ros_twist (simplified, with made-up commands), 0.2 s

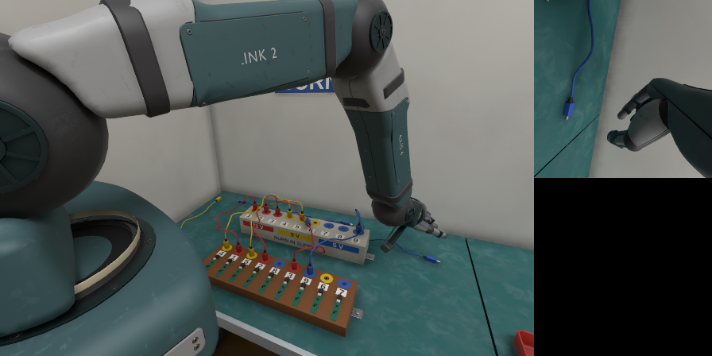R 758 -134 97, 52 -65 -56, 78 63 0, 13, tips 15 27 124, 16 66 125, 6 44 74. Base. Camera 62 -236 508, 64 66 -39, 70 -71 -6

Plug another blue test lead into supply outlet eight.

twist: {linear: {x: -0.010, y: 0.002, z: -0.081}, angular: {x: 0.00, y: 0.00, z: 0.00}}
gripper: {position: 0.013}
thumb: {thumb_x: 0.000, thumb_y: 0.000, thumb_z: 0.000}
index: {index_x: 0.000, index_y: 0.000, index_z: 0.000}
middle: {middle_x: 0.000, middle_y: 0.000, middle_z: 0.000}
cmd_vel: {linear: {x: 0.000, y: 0.000}, angular: {z: 0.00}}
